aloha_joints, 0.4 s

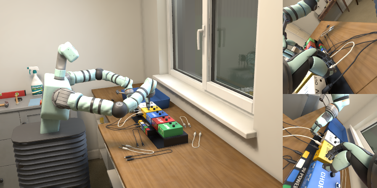R joints 78 46 -40 77 119 -91 -8, 620 -123 145, 0 0 -100, 27 96 0, 20, tips 12 23 104, 20 55 105, 5 55 105. L joints 92 48 -77 91 123 -58 -21, 537 17 85, 4 0 -100, 1 100 0, 7, tips 13 -28 104, 21 -45 105, 6 -49 105. Torso joints 155. Base. Camera 52 -1932 804, 27 92 -29, 95 -29 -5
[1.613, 0.837, -1.339, 1.593, 2.144, -1.016, -0.372, 0.08, 0.013, -0.028, 0.104, 0.021, -0.045, 0.105, 0.006, -0.049, 0.105, 1.361, 0.810, -0.696, 1.338, 2.075, -1.595, -0.135, 0.24, 0.012, 0.023, 0.104, 0.020, 0.055, 0.105, 0.005, 0.055, 0.105, 0.155, 0.000, 0.000, 0.000]

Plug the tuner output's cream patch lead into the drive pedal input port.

[1.608, 0.813, -1.319, 1.524, 2.197, -1.060, -0.426, 0.00, 0.015, -0.045, 0.097, 0.018, -0.037, 0.101, 0.005, -0.040, 0.101, 1.362, 0.810, -0.696, 1.338, 2.076, -1.596, -0.135, 0.24, 0.012, 0.023, 0.104, 0.020, 0.055, 0.105, 0.005, 0.055, 0.105, 0.155, 0.000, 0.000, 0.000]
